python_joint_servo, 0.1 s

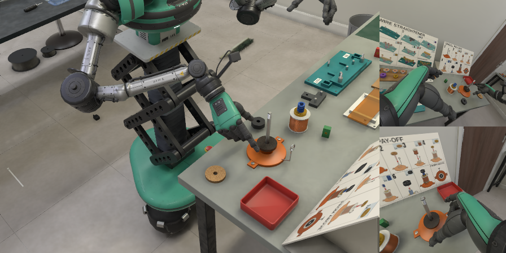R joints 37 51 -40 120 16 -71 111, 566 -187 83, 45 46 -77, 70 -71 0, 72, tips 15 -12 123, 15 106 124, 6 43 75, -10 40 66, -21 39 59. L joints 17 30 20 126 77 -79 44, 465 203 245, 6 -87 -49, -100 -5 -4, 96, tips 15 12 123, 21 -106 124, 4 -106 125, -13 -107 122, -28 -104 102. Torso joints 234. Camera 995 -793 779, -55 49 -67, 71 70 -7
right.servo_j([0.638, 0.895, -0.697, 2.095, 0.283, -1.238, 1.937])
right.gripper.move(0.072)
right.move_thumb(0.015, -0.012, 0.123)
right.move_index(0.015, 0.106, 0.124)
right.move_middle(0.006, 0.043, 0.075)
right.move_ring(-0.010, 0.040, 0.066)
right.move_little(-0.021, 0.039, 0.059)
left.servo_j([0.293, 0.526, 0.345, 2.194, 1.350, -1.381, 0.760])
left.gripper.move(0.096)
left.move_thumb(0.015, 0.012, 0.123)
left.move_index(0.021, -0.106, 0.124)
left.move_middle(0.004, -0.106, 0.125)
left.move_ring(-0.013, -0.107, 0.122)
left.move_little(-0.028, -0.104, 0.102)
torso.move(0.234)

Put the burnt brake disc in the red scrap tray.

right.servo_j([0.640, 0.862, -0.716, 2.061, 0.253, -1.228, 1.937])
right.gripper.move(0.066)
right.move_thumb(0.015, -0.007, 0.124)
right.move_index(0.015, 0.098, 0.126)
right.move_ring(-0.010, 0.040, 0.065)
left.servo_j([0.294, 0.526, 0.344, 2.193, 1.350, -1.381, 0.760])
